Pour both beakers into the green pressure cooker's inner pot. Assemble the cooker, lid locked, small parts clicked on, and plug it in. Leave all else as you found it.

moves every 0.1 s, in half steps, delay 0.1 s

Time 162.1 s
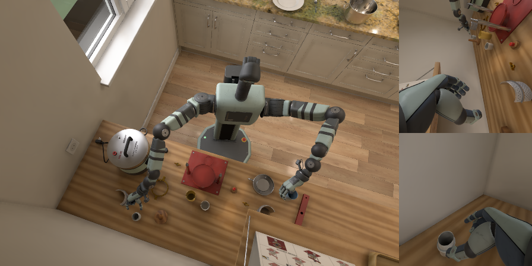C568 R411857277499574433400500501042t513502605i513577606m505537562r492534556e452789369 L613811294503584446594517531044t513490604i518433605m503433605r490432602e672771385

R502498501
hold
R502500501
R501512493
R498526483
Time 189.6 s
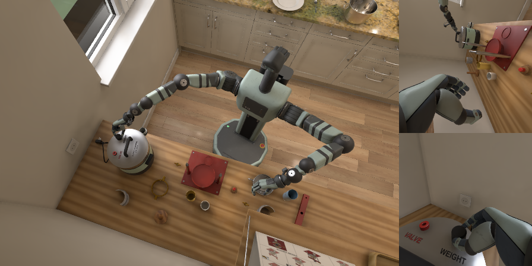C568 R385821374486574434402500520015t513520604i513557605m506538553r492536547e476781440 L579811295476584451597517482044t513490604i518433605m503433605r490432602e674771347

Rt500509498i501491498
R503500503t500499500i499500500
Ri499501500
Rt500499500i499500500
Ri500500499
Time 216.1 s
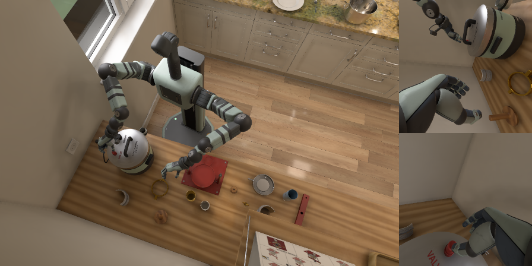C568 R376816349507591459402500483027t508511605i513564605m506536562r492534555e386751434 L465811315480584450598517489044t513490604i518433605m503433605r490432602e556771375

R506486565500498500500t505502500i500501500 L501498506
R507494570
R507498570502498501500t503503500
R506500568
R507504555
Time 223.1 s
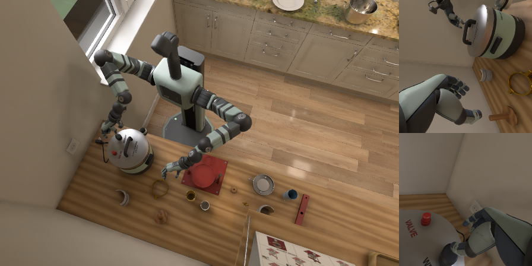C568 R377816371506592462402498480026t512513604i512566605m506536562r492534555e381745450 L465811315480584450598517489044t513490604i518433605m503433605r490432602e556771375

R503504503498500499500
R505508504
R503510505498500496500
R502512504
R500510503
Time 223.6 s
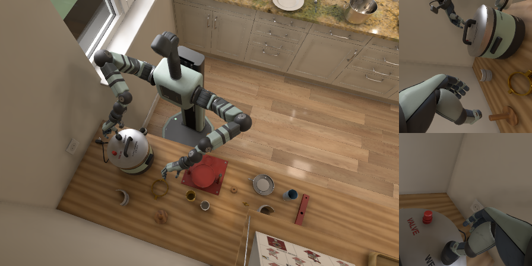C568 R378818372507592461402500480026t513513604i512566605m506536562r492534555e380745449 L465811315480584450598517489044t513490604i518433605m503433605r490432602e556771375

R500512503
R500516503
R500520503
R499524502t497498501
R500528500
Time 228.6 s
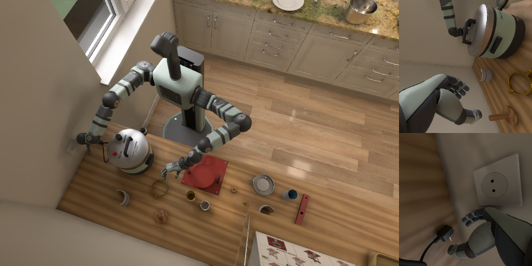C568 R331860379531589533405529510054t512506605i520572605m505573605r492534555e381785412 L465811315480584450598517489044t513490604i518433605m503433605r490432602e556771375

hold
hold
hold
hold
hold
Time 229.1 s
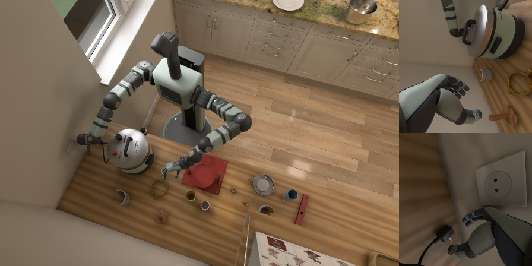C568 R331860379530589534405529510054t512506605i520572605m505573605r492534555e382788412 L465811315480584450598517489044t513490604i518433605m503433605r490432602e556771375

hold
hold
hold
R501500506
R502500507
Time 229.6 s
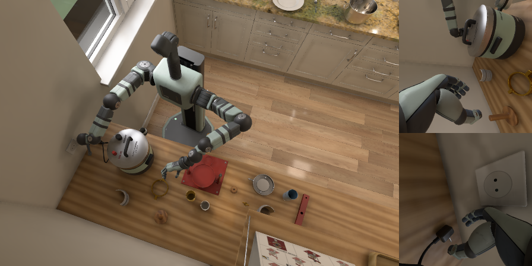C568 R331860379530589534405529510054t512506605i520572605m505573605r492534555e382788412 L465811315480584450598517489044t513490604i518433605m503433605r490432602e556771375

R502500507
hold
hold
R503516515498500496500
R505532525498498493500
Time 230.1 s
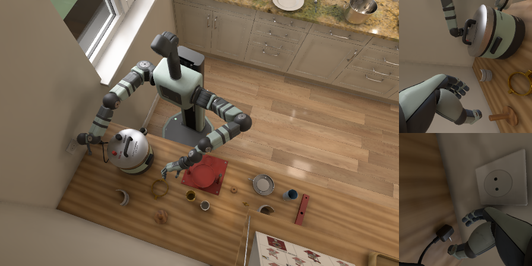C568 R331861380530589534405529510054t512506605i520572605m505573605r492534555e382787412 L465811315480584450598517489044t513490604i518433605m503433605r490432602e556771375

R507540526496496492500
R506540521498496493500
R506540515
R505542509
R503538505
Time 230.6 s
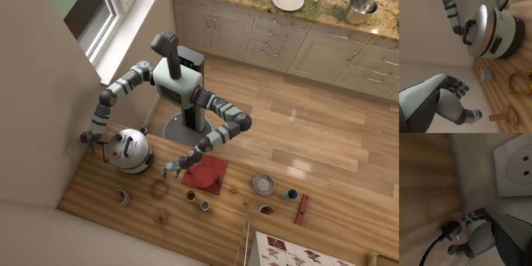C568 R332871384535588533406534508054t512506605i520572605m505573605r492534555e376787416 L465811315480584450598517489044t513490604i518433605m503433605r490432602e556771375

R502534507
R501520506
hold
hold
Rt500501500i501499500m500498500
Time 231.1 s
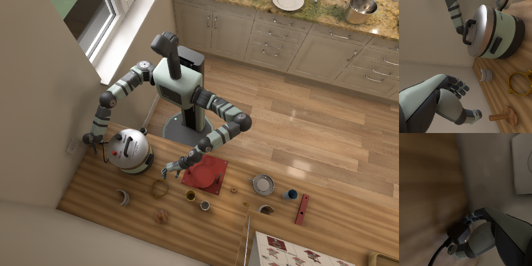C568 R333877385534588533406534508053t512506605i519572605m505573605r492534555e375791415 L465811315480584450598517489044t513490604i518433605m503433605r490432602e556771375

Rt500505500i500495500m500495500
hold
Ri500495500m500495500
Rt500504500i500495500m500495500
Rt500504500i500495500m500495500
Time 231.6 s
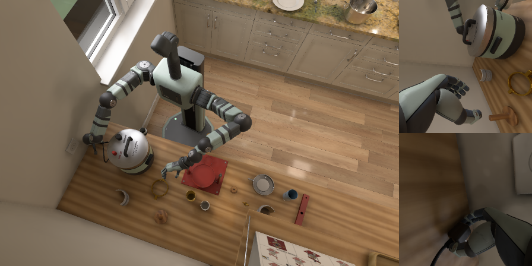C568 R333877385534588533406534508044t513511605i520567605m505567605r492534555e375791415 L465811315480584450598517489044t513490604i518433605m503433605r490432602e556771375

Rt500499500i501500500m500495500
Ri500501500m500495500
Rt501511498i500494499m500495498r500500499
Rt502525495i499488498m500491497r500500497
Rt503534491i498484497m500487495
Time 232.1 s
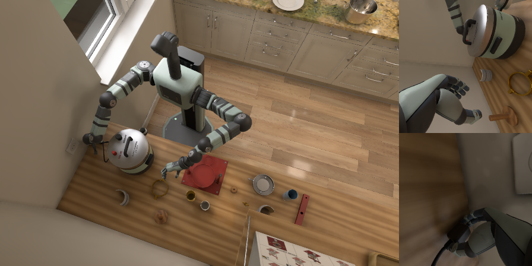C568 R333877385534588533406534508039t513512604i520564605m505563605r492534555e375791415 L465811315480584450598517489044t513490604i518433605m503433605r490432602e556771375

Rt502531492
Rt502531491i498483496m499484495r500500498
R500500503r500500498
Rr500500498
Rr500500498
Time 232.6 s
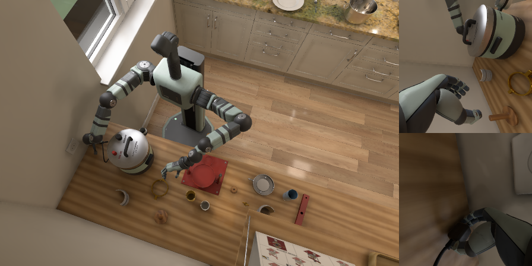C568 R333877385534588533406534508036t512514604i519564605m505563605r492534552e375791415 L465811315480584450598517489044t513490604i518433605m503433605r490432602e556771375

hold
R502490504r500501498
R502472504
R505446504497496503500
R511422506498490509500r500501498
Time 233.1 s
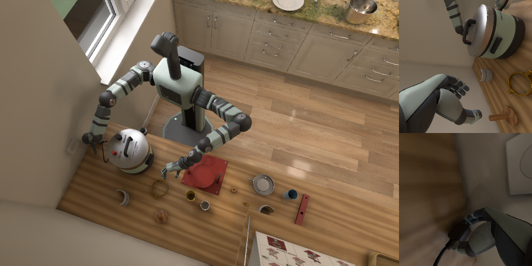C568 R333873385534588533406534508036t512515604i519564605m504563605r492535549e375789416 L465811315480584450598517489044t513490604i518433605m503433605r490432602e556771375

R521404509496484515500
R527394512493478518500
R527392512490474518500
R521396509489474519500
R512408507486474520500
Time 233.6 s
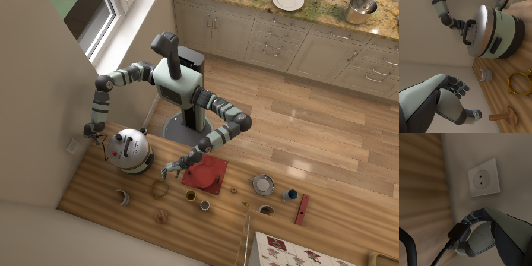C568 R338848386515593532403520488036t512515604i519564605m504563605r492535547e378765425 L465811315480584450598517489044t513490604i518433605m503433605r490432602e556771375

R505420504485474521500e511444553
R497432500484474523500
R491442498484476523500
R488452495484476523500
R485458496482478524500
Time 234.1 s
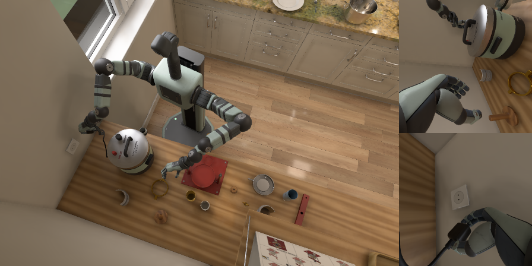C568 R337830385490597520406497465036t513515604i519564605m504563605r492535547e381750440 L465811315480584450598517489044t513490604i518433605m503433605r490432602e556771375

R485464496482478524500
R485468493482478524500
R485474490482478524500
R485480490480480525500
R486484489480480525500
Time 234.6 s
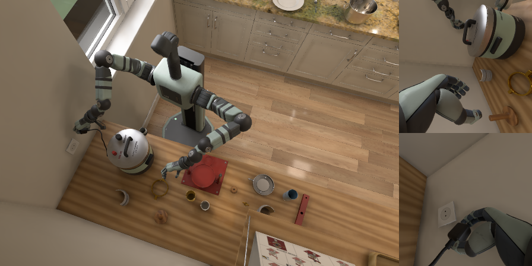C568 R332822382466594500418470450036t513514604i519564605m504563605r492535547e381745448 L465811315480584450598517489044t513490604i518433605m503433605r490432602e556771375

R487488487480480525500
R489492485480480525500
R492496485480480525500
R494500482480480525500
R494506482480480525500
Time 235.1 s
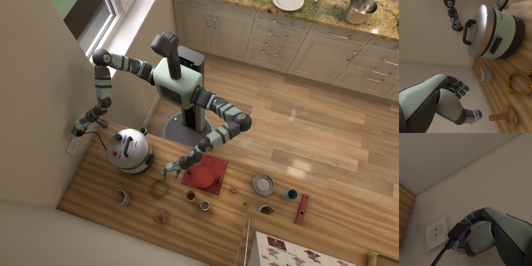C568 R328820377448582476438445445036t513514604i519564605m504563605r492535547e378746451 L465811315480584450598517489044t513490604i518433605m503433605r490432602e556771375

R497508479478480526500
R499512479478480526500
R501516477477482525500
R501518477477482525500
R501520477478482526500t501530490i499483496r500501500
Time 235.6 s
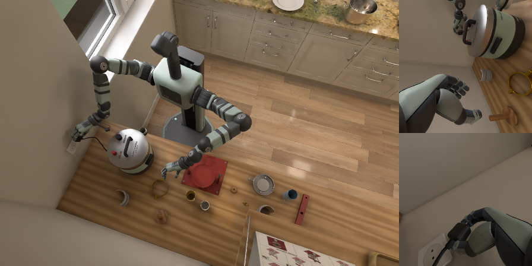C568 R327823370438562453462423449036t513514604i519564605m504563605r492535547e373752446 L465811315480584450598517489044t513490604i518433605m503433605r490432602e556771375

R502522476478480526500
R502528476478480523500
R501530477476482522500
R496530486479486519500
R491528495484490513500
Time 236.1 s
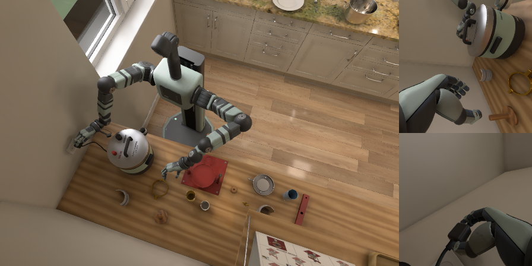C568 R328829363436537433487409461036t511514604i520563605m504563605r492536547e381765423 L465811315480584450598517489044t513490604i518433605m503433605r490432602e556771375

R492518501491492508500
R496506502
hold
hold
Rt504530491m500484494
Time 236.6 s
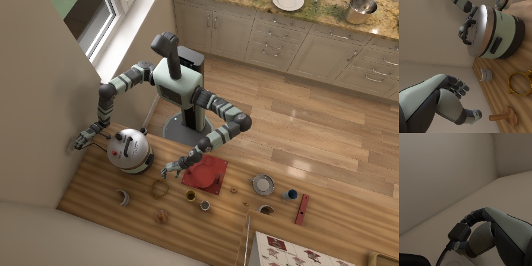C568 R326832362438530428494406466036t511514604i520563605m504563605r492536547e380774418 L465811315480584450598517489044t513490604i518433605m503433605r490432602e556771375

hold
hold
hold
hold
hold
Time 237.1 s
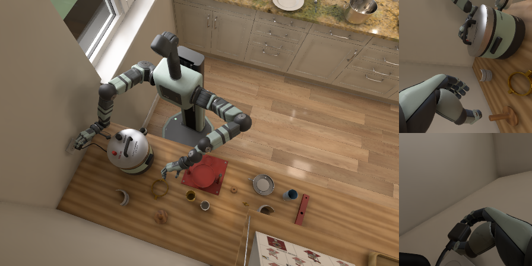C568 R326832362438530428493406466036t511514604i520563605m505562605r492536547e380774418 L465811315480584450598517489044t513490604i518433605m503433605r490432602e556771375

hold
hold
R499498502
hold
hold
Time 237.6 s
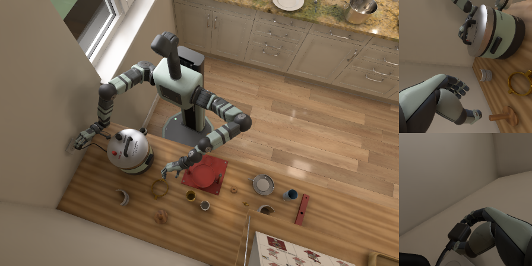C568 R326832362438530428494406466036t511514604i520563605m505562605r492536547e380774418 L465811315480584450598517489044t513490604i518433605m503433605r490432602e556771375

Rt505531491
R500502503
R496516505499500502500
R491530505
R488542505497500500500
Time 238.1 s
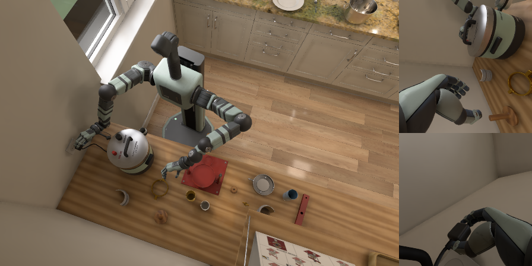C568 R326835362437530428494406466036t513514604i520563605m505562605r492536547e380775418 L465811315480584450598517489044t513490604i518433605m503433605r490432602e556771375

R488544505
R486540507
R486530507
R486518507
R486506507
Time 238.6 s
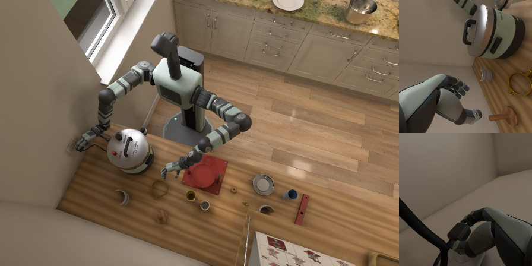C568 R322845363437529428494406467036t513514604i520563605m505562605r492536547e376785416 L465811315480584450598517489044t513490604i518433605m503433605r490432602e556771375

R491500505
hold
R500498503t502531491m500485495
hold
hold
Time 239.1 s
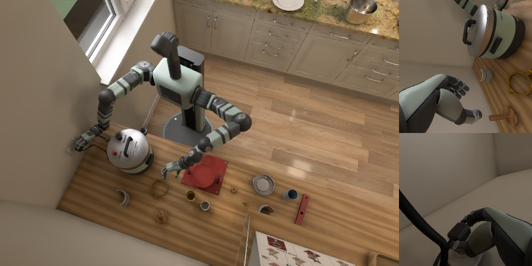C568 R320845363437529428494406467036t513514604i520563605m505562605r492536547e375787416 L465811315480584450598517489044t513490604i518433605m503433605r490432602e556771375

R496498505
R491496505
R488498505
R489498507
R489498507
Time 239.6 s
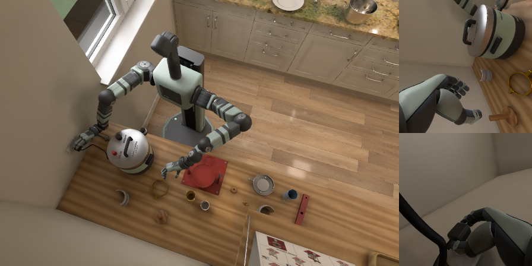C568 R319845364438529428494406467036t513514604i520563605m505562605r492536547e375787416 L465811315480584450598517489044t513490604i518433605m503433605r490432602e556771375

R489498507
R485500506499500502500
R481500507t499531491
R478500508
R478500511
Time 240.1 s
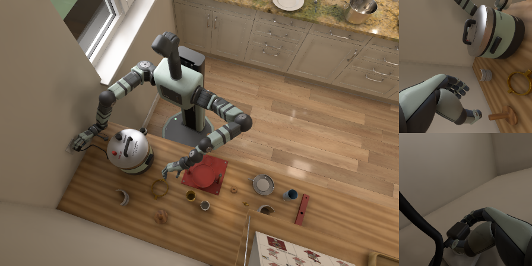C568 R317845364438529427494405468036t516514604i520563605m505561605r492536547e375788416 L466811315480584450598517489044t513490604i518433605m503433605r490432602e556771375

R480498512
R477500512t495532490m500487495
R497500503500500500500
R502500504
R499500504t494531490
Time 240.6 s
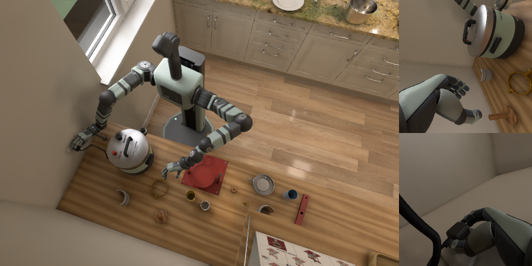C568 R316845364438528426494405469036t516514604i520563605m506561605r492536547e374789416 L465811315480584450598517489044t513490604i518433605m503433605r490432602e556771375

hold
hold
hold
R495498506503502500500
R492498506504502501500
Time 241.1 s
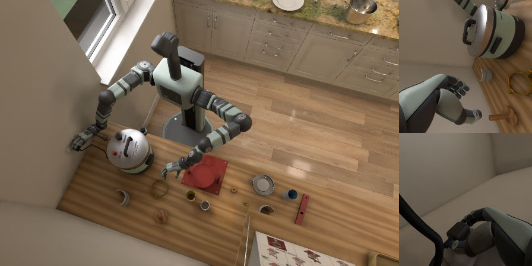C568 R317845364438528426494405469036t515514604i520563605m506561605r492536547e374789417 L465811315480584450598517489044t513490604i518433605m503433605r490432602e556771375

R489500507
R485500508t495531490
R484500510
R481500510
R478500511
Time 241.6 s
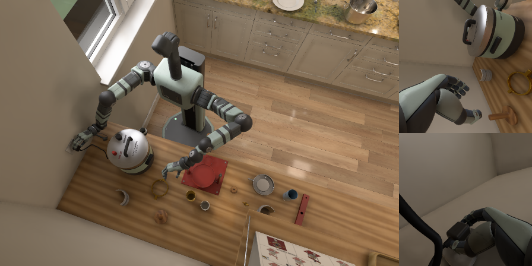C568 R316845364438528426494405469036t515513604i520563605m506561605r492536547e374789416 L466811315480584450598517489044t513490604i518433605m503433605r490432602e556771375

R478500511t493531490m499487496
R497500503500500500500t500532490m499486495
R503500503500500500500
hold
hold
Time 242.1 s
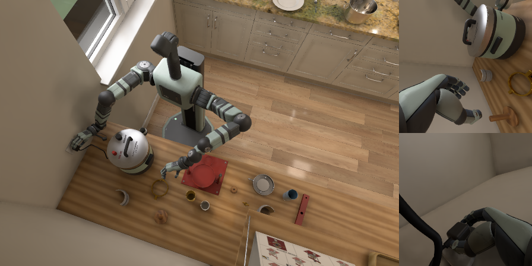C568 R315845364438527426494405470036t516514604i520563605m506561605r492536547e374789417 L464811315480584450598517489044t513490604i518433605m503433605r490432602e556771374

hold
hold
R502500504503502500500t500520496i499490498m499491497
Rt500503500i500498500m500498500
Rt500499500i500501500m500501500
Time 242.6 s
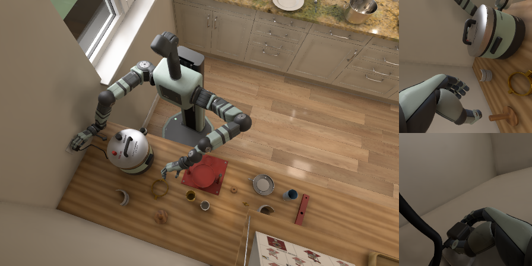C568 R315845364438528427494405469036t516514604i520563605m506562605r492536547e374789417 L465811315480584450598517489044t513490604i518433605m503433605r490432602e556771375

hold
Rt500500499m500501500
R500498503t500499500i500501500
Rt500496500i500503500m500504500
Rt499494500i500507500m500508500r500499503
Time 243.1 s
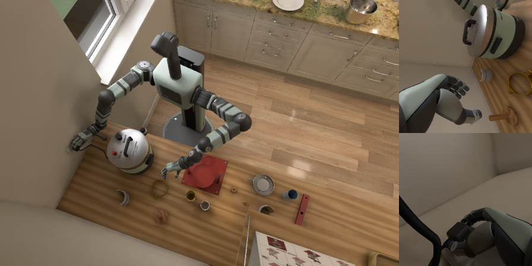C568 R315845365438528427494405468042t516511604i520566605m505564605r492536547e374789417 L465811315480584450598517489044t513490604i518433605m503433605r490432602e556771375

Rt498496500r500498505
Rt498499500i500503500m500504500r500498505
R507498501t498501500r500499505
R521498497i500499500r500499504
R530498491502502501500t499501500i500499500
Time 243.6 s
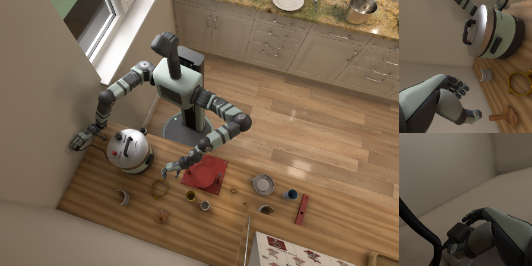C568 R316845364438529427494405468052t514507604i520572605m505571605r492534553e374789417 L465811315480584450598517489044t513490604i518433605m503433605r490432602e556771375

R530500491505504504500
R524504496509510508500r500500501
R514508502517514511500
R506508505521518515500
R502510507523520516500
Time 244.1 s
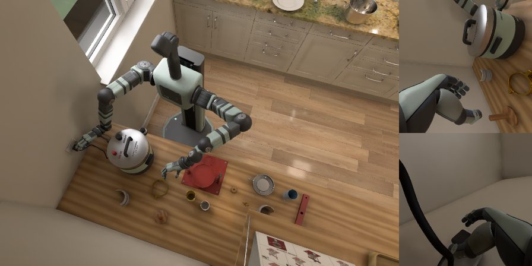C568 R322846363432530433497408462051t513508604i520571605m505571605r492534555e374785418 L465811315480584450598517489044t513490604i518433605m503433605r490432602e556771375

R501512506523522516500
R502512504523522516500
R502512504523520516500
R503512505523520516500
R503512505523520516500
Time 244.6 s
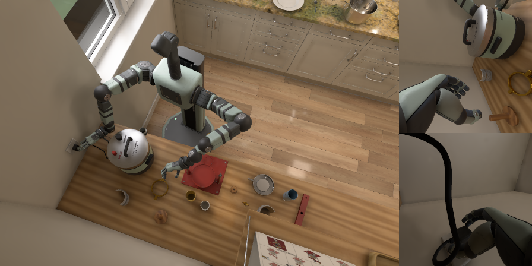C568 R322850364415530456501419442051t513508604i520571605m505571605r492534556e369785423 L465811315480584450598517489044t513490604i518433605m503433605r490432602e556771375

R501510506520520517500
R501510506518518515500
R502506504514514511500
R500504503509508505500
hold
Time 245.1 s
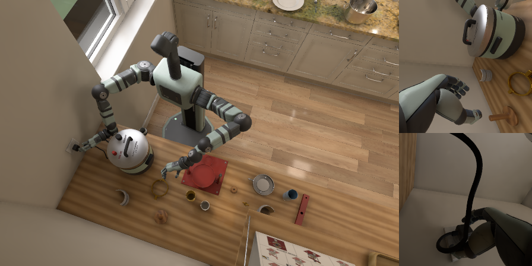C568 R322852366407525474501429429051t513508604i520571605m505571605r492534556e363790427 L465811315480584450598517489044t513490604i518433605m503433605r490432602e556771375

R500500503502500501500
hold
hold
hold
hold
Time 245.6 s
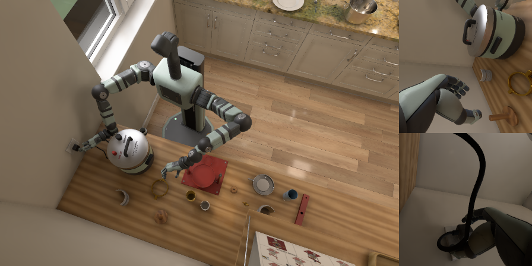C568 R322852366406524475501430428051t513508604i520571605m505571605r492534556e362790427 L465811315480584450598517489044t513490604i518433605m503433605r490432602e556771375

R503498500
hold
hold
R502500501
hold
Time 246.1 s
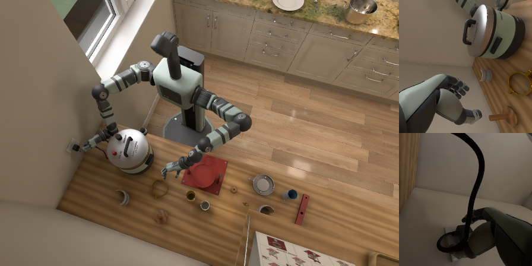C568 R322852365406524475501430428051t513508604i520571605m505571605r492534556e362790427 L465811315480584450598517489044t513490604i518433605m503433605r490432602e556771375

hold
R493498505
R488496508
R484496510498500499500
R482498509
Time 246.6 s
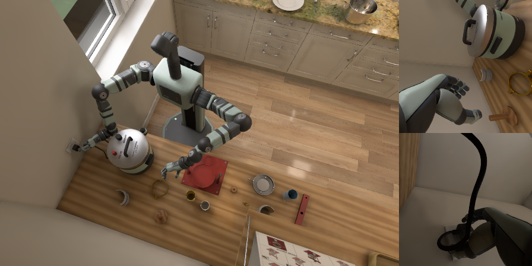C568 R321852366406524475501430428051t513508604i520571605m506572605r492534556e363790427 L465811315480584450598517489044t513490604i518433605m503433605r490432602e556771375

R480498509m499498500
R475498511
R475500511
Rm497497501
hold
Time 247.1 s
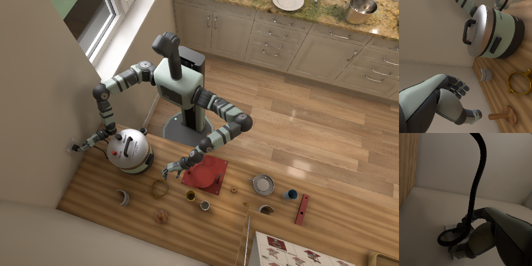C568 R320852366407524473502430429051t513508604i520571605m508573604r492534556e364789426 L466811315480584450598517489044t513490604i518433605m503433605r490432602e556771375

Rm496496502
Rm496495502
Rm495495502
Rm495494502
hold
